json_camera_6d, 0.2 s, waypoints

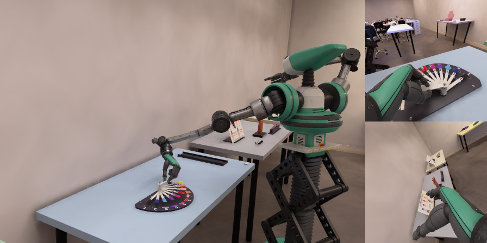R 589 -280 2139, -78 20 59, 60 -2 80, 96, tips 15 -12 123, 21 106 124, 4 106 125, -13 107 122, -28 104 102. L -78 293 1580, -28 91 -31, -83 -7 56, 0, tips 15 -36 125, 16 -58 126, 7 -44 69, -10 -41 61, -22 -40 56. Base. Camera 677, 4 -98 -20
{"right": {"position": [0.589, -0.280, 2.139], "rotation": [-0.167, -0.981, 0.103, 0.597, -0.017, 0.802], "gripper": 0.096, "thumb": [0.015, -0.012, 0.123], "index": [0.021, 0.106, 0.124], "middle": [0.004, 0.106, 0.125], "ring": [-0.013, 0.107, 0.122], "little": [-0.028, 0.104, 0.102]}, "left": {"position": [-0.078, 0.293, 1.580], "rotation": [-0.486, -0.414, -0.770, -0.827, -0.067, 0.558], "gripper": 0.000, "thumb": [0.015, -0.036, 0.125], "index": [0.016, -0.058, 0.126], "middle": [0.007, -0.044, 0.069], "ring": [-0.010, -0.041, 0.061], "little": [-0.022, -0.040, 0.056]}, "base": [0.000, 0.000, 0.000]}

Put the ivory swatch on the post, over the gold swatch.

{"right": {"position": [0.589, -0.280, 2.139], "rotation": [-0.167, -0.981, 0.103, 0.597, -0.018, 0.802], "gripper": 0.096, "thumb": [0.015, -0.012, 0.123], "index": [0.021, 0.106, 0.124], "middle": [0.004, 0.106, 0.125], "ring": [-0.013, 0.107, 0.122], "little": [-0.028, 0.104, 0.102]}, "left": {"position": [-0.080, 0.294, 1.581], "rotation": [-0.478, -0.415, -0.774, -0.827, -0.084, 0.556], "gripper": 0.000, "thumb": [0.016, -0.040, 0.123], "index": [0.017, -0.053, 0.125], "middle": [0.007, -0.044, 0.070], "ring": [-0.010, -0.041, 0.061], "little": [-0.021, -0.040, 0.056]}, "base": [0.000, 0.000, 0.000]}
